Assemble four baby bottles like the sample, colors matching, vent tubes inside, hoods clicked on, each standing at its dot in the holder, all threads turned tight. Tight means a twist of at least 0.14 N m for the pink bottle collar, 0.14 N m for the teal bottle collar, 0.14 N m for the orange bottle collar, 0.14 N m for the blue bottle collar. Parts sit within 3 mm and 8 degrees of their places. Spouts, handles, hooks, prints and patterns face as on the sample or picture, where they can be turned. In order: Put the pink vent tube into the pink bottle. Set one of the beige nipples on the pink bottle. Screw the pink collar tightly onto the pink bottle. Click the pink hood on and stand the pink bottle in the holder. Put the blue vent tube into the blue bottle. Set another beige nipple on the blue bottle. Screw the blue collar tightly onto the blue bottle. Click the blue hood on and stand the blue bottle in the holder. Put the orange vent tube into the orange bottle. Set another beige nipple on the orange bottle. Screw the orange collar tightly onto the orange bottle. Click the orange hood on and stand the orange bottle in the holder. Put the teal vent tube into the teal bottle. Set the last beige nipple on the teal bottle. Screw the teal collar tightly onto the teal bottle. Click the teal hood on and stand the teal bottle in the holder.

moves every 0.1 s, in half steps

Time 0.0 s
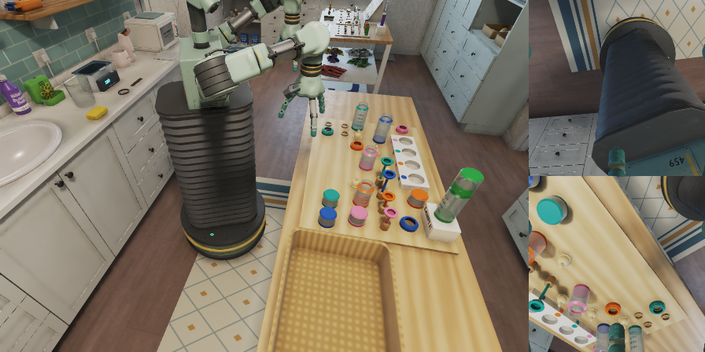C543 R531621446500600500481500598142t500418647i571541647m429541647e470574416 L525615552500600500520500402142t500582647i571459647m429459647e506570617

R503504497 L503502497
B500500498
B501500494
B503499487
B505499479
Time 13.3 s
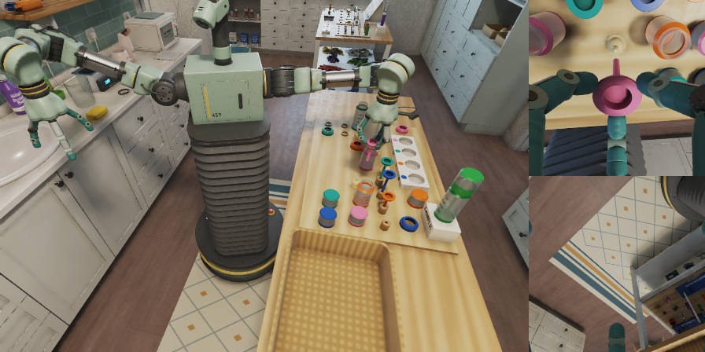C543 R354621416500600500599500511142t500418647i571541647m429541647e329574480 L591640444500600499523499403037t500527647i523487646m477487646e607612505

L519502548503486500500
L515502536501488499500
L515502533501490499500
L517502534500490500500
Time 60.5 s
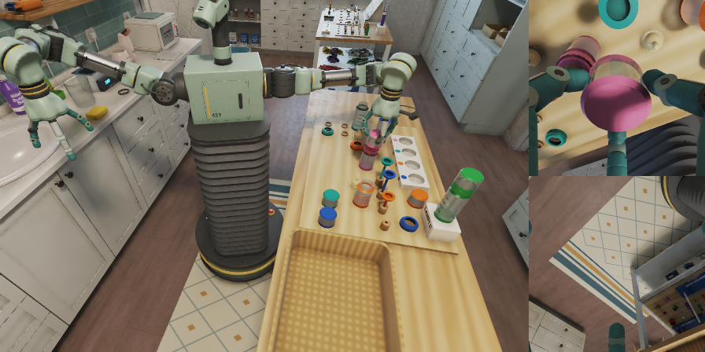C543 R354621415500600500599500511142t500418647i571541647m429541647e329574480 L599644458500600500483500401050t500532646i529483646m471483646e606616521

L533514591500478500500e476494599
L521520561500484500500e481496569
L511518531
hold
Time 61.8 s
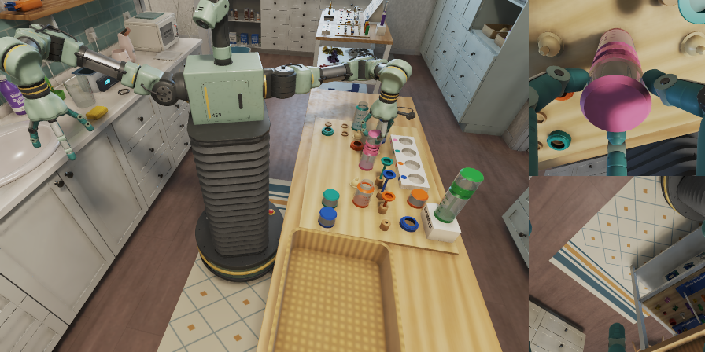C543 R354621416500600500599500511142t500418647i571541647m429541647e329574480 L604655470500600500494500400051t500532646i529483646m470483646e602617537

L499530501
L499526501
L499522501
L500524503i481512493
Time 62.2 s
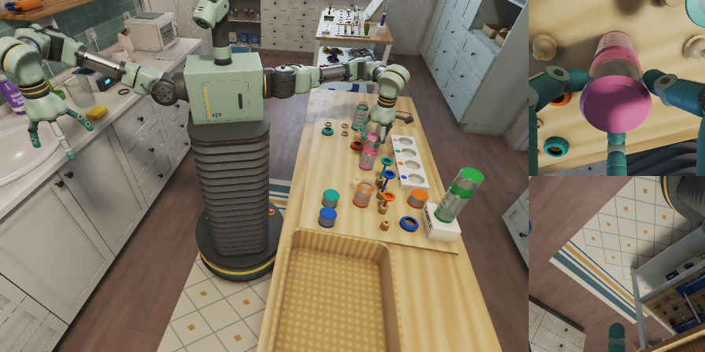C543 R354621416500600500599500511142t500418647i571541647m429541647e329574480 L604659470500600500494500400051t500532646i529483646m470482646e601618538

L501528501
L501530501
hold
hold
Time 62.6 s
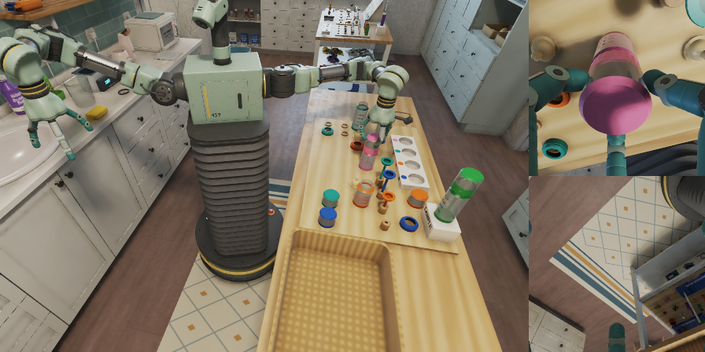C543 R353621416500600500599500511142t500418647i571541647m429541647e329574480 L604660470501600499494499400051t500532646i529483645m471482645e601619538

hold
L503496503501494501500
L504466504501480501500
L510434507501448501500
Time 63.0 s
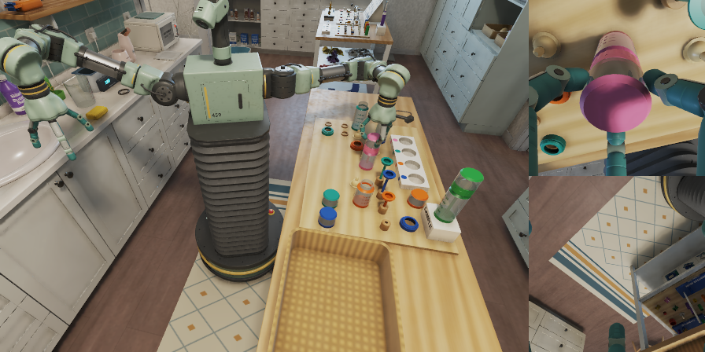C543 R354621416500600500599500511142t500418647i571541647m429541647e329574480 L604657470500600500500500400051t500533646i530483646m471482646e601618538

L515410513500416500500e500458492
L529408524500394500500e496444501
L546420536500384500500e487434521
L566446547500382500500e481440532
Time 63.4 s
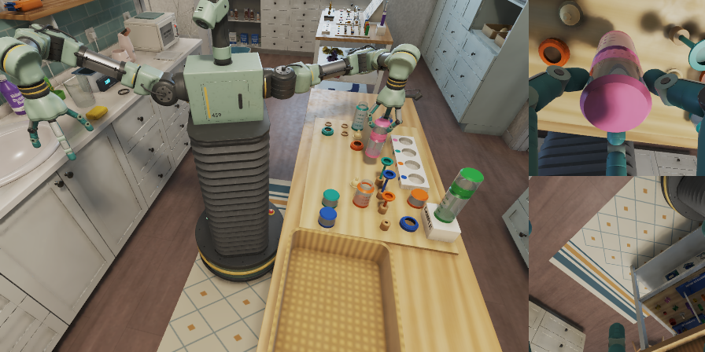C543 R354621415500600500599500511142t500418647i571541647m429541647e329574480 L610643474500600500555500416051t500533646i530483646m470482646e601611538

L579468555500382500500e480456537
L584490560500382500500e481474535
L586502562500380500500e484484530
L587510563500380500500
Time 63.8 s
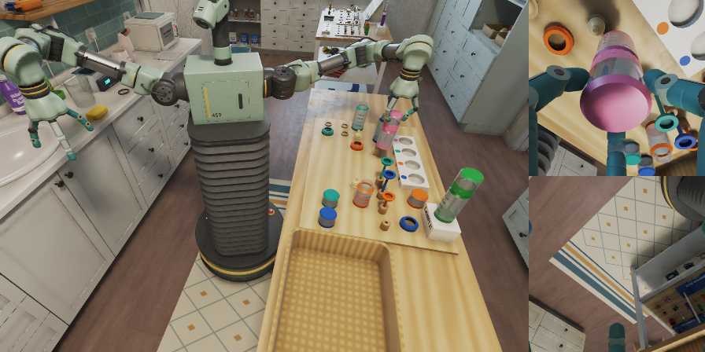C543 R354621416500600500599500511142t500418647i571541647m429541647e329574480 L623641483499600500595500469051t500533646i530483646m470482646e598605544

L587514563500380500500
L587514563501380499500e494498511
L587514563501382499500
L586514562501382499500
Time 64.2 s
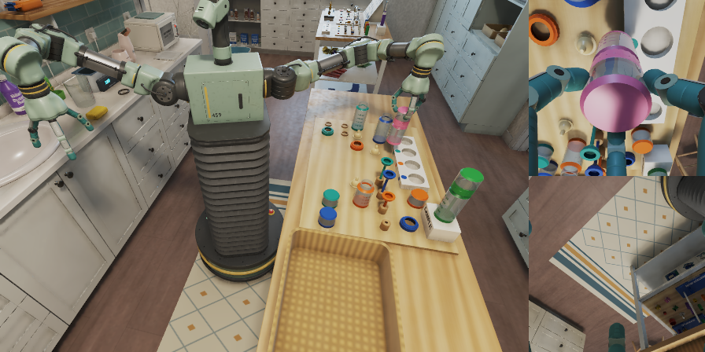C543 R354621416500600500599500511142t500418647i571541647m429541647e329574480 L638643493499600500593501536051t500533646i530483646m470482646e597605546

L586516562501382499500e503502494
L586520559501380499500e507502485
L583526559501382499500e509502480
L572534550500390500500e507510482
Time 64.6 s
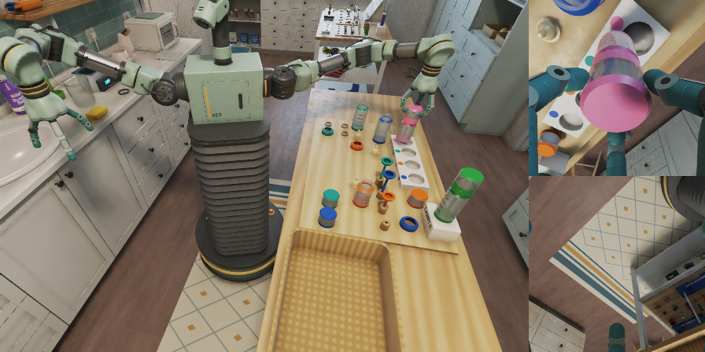C543 R354621416500600500599500511142t500418647i571541647m429541647e329574480 L652646503499600500550500586051t500533646i530483646m470482646e598605544

L558540542499404499500
L535532527500436497500
L517520514501466499500
hold
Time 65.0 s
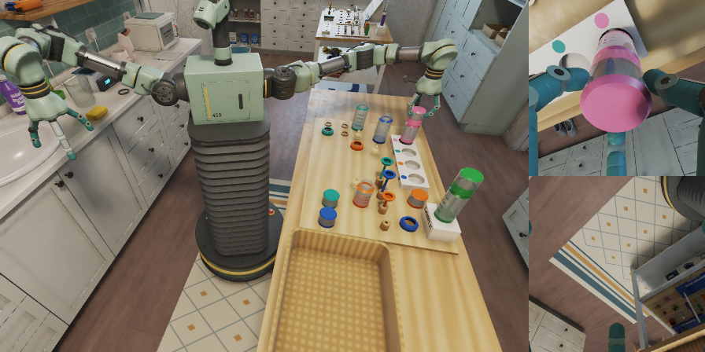C543 R354621416500600500599500511142t500418647i571541647m429541647e329574480 L658651507500600500518500598051t500533646i530483646m470482646e599608542

hold
hold
L499514501
L499526501
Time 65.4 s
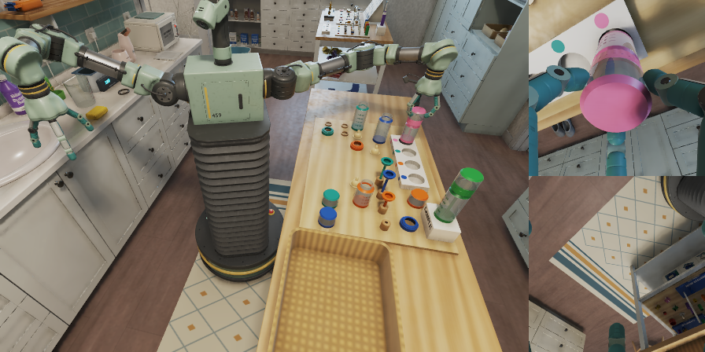C543 R354621416500600500599500511142t500418647i571541647m429541647e329574480 L658652507500600500516500599051t500533646i530483646m470482646e599608542

L499534501
L499532501
L499526501
L499520501
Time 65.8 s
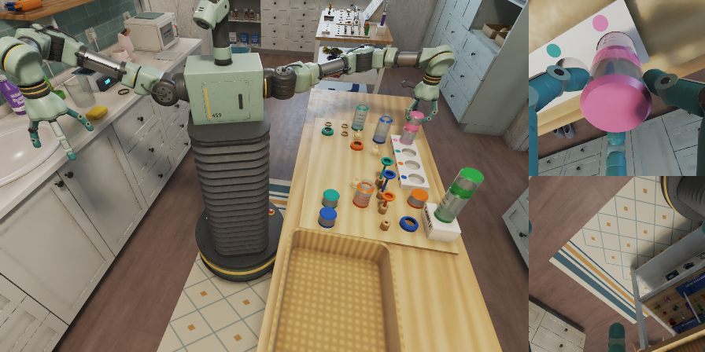C543 R354621416500600500599500511142t500418647i571541647m429541647e329574480 L658656507500600500517500599051t500533646i530483646m470482646e599611543

L499514501
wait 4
L499502501t500492498i490506497m510506497
Lt500501500i499500500m501500500
Lt500502500i501499500m499499500
L500498503t500503500i502499500m498499500
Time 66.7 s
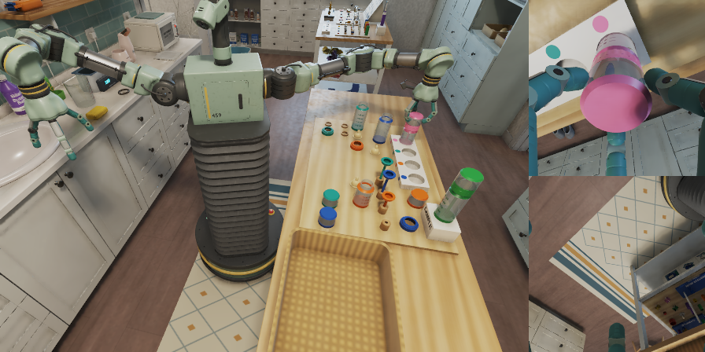C543 R354621416500600500599500511142t500418647i571541647m429541647e329574480 L658657507500600500517500599055t500535646i531483646m469481646e599611543

L500486503t500503500i503498500m497498500
L499470501t500505500i505497500m496498500
L494448494t500505500m496498500
L486434480500504500500
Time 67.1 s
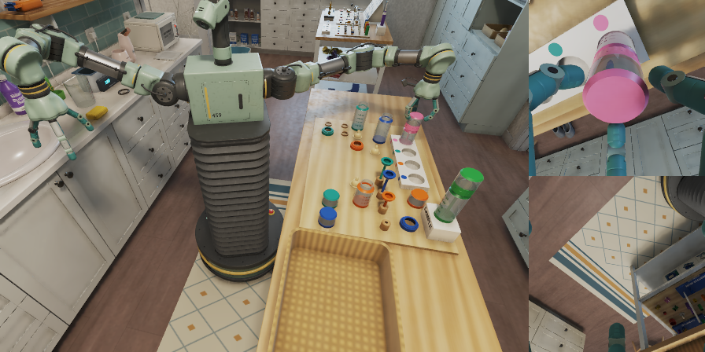C543 R354621416500600500599500511142t500418647i571541647m429541647e329574480 L657653507500600500516500599064t500539646i535480646m466479646e599609543

L469434454500510500500
L450448426500520500500
L436474403500524500500
L428498392500528500500
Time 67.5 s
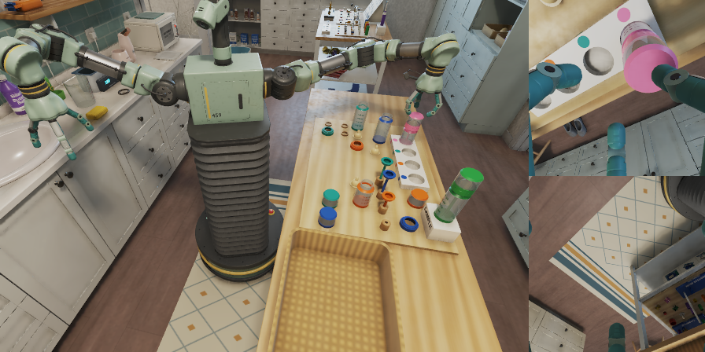C543 R354621416500600500599500511142t500418647i571541647m429541647e329574480 L651644497500600500525500597067t500541646i536479646m464479646e599604540

L425516389500528500500
L425524389499528501500
L425526389499528501500
L425526389499528501500
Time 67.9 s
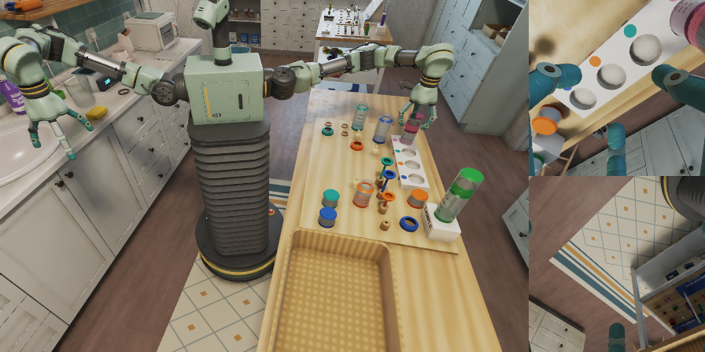C543 R354621416500600500599500511142t500418647i571541647m429541647e329574480 L639647479500600500540500592067t500541646i536479646m464479646e602607535

L426526388499528501500
L428526389500528500500
L426526390500528500500
L426526390500528500500
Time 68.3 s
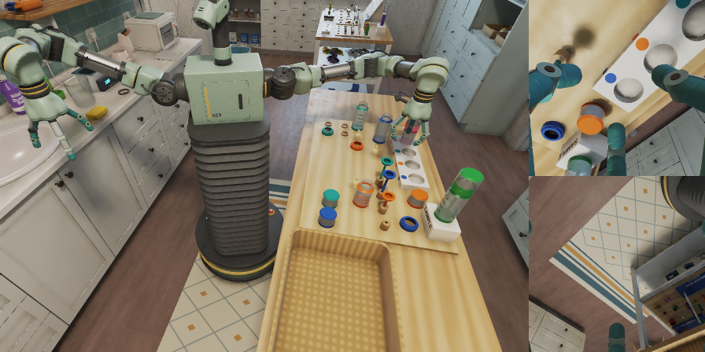C543 R354621416500600500599500511142t500418647i571541647m429541647e329574480 L627651460500600501554499584067t500541646i536479646m464479646e605610524

L425526389499528501500
L425526389499526501500
L426526390499526501500e505538400
Re499498501 L429524393497526500500e500530400
